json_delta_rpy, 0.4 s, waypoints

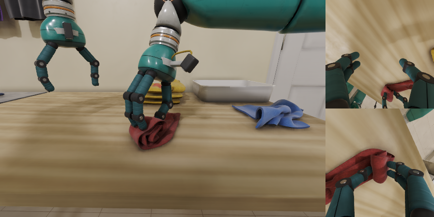R 452 29 818, -26 20 -94, -71 62 33, 32, tips 0 -25 146, 12 24 147, -12 24 147. L 561 236 883, 0 -1 -100, 72 -69 1, 91, tips 0 54 146, 12 -54 147, -12 -54 147. Base. Head 0 17. Camera 185 0 927, 96 0 -30, 0 -100 0

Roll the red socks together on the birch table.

{"right": {"position": {"x": 10.7, "y": -8.1, "z": 2.7}, "rotation": {"roll": -2.0, "pitch": -4.5, "yaw": 3.1}, "grip": 0.27, "thumb": {"thumb_x": 0.0, "thumb_y": -1.8, "thumb_z": 0.0}, "index": {"index_x": 0.0, "index_y": 2.0, "index_z": 0.1}, "middle": {"middle_x": 0.0, "middle_y": 2.0, "middle_z": 0.0}}, "left": {"grip": 0.73, "thumb": {"thumb_x": 0.0, "thumb_y": 0.3, "thumb_z": 0.0}, "index": {"index_x": 0.0, "index_y": 0.0, "index_z": -0.1}, "middle": {"middle_x": 0.0, "middle_y": 0.0, "middle_z": -0.1}}, "base": {"forward": 0.1, "left": 0.0, "turn_left": 0.0}}
